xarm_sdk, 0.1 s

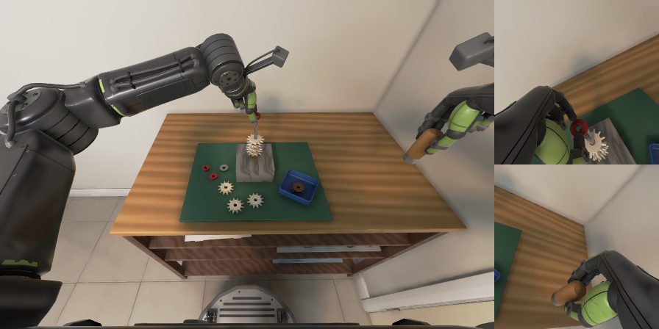R 370 -360 1110, 0 1 -100, 91 -41 0, 20, tips 14 28 125, 24 64 126, 6 60 124, -10 43 56, -22 42 51. L 556 -26 1042, 0 -27 -96, -100 0 0, 11, tips 17 -28 107, 17 -65 108, 6 -44 66, -10 -42 59, -22 -41 53. Base. Head 0 49. Camera 101 -2 1349, 66 0 -75, 0 -100 0
right.set_servo_cartesian([369.8, -360.0, 1109.6, -180.0, -0.6, 66.0])
right.set_gripper_position(173)
right.move_thumb(14.3, 27.9, 124.5)
right.move_index(24.5, 64.4, 125.7)
right.move_middle(6.3, 60.4, 124.1)
right.move_ring(-9.8, 43.2, 55.7)
right.move_little(-22.3, 42.0, 50.5)
left.set_servo_cartesian([556.2, -25.8, 1041.8, 179.9, -15.6, -90.1])
left.set_gripper_position(100)
left.move_thumb(16.9, -28.2, 106.8)
left.move_index(17.5, -64.6, 108.0)
left.move_middle(6.3, -44.4, 66.4)
left.move_ring(-10.0, -42.0, 58.6)
left.move_little(-21.9, -40.5, 53.2)
base.move(0.0, 0.0, 0.0)
head.move(-0.1, 48.6)

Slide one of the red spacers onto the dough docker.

right.set_servo_cartesian([369.7, -359.8, 1110.0, -180.0, -0.6, 66.0])
right.set_gripper_position(38)
right.move_thumb(18.2, 48.8, 117.6)
right.move_index(21.0, 48.3, 119.7)
right.move_middle(6.1, 55.5, 122.5)
right.move_ring(-9.9, 43.4, 55.6)
right.move_little(-22.1, 42.0, 50.5)
left.set_servo_cartesian([555.3, -26.9, 1029.6, 180.0, -15.6, -90.1])
left.set_gripper_position(67)
left.move_thumb(16.9, -30.2, 105.7)
left.move_index(17.9, -61.6, 106.9)
left.move_middle(6.3, -44.4, 66.5)
left.move_ring(-10.1, -42.1, 58.6)
left.move_little(-21.6, -40.5, 53.3)
base.move(0.0, -0.1, 0.0)
head.move(0.0, 48.6)
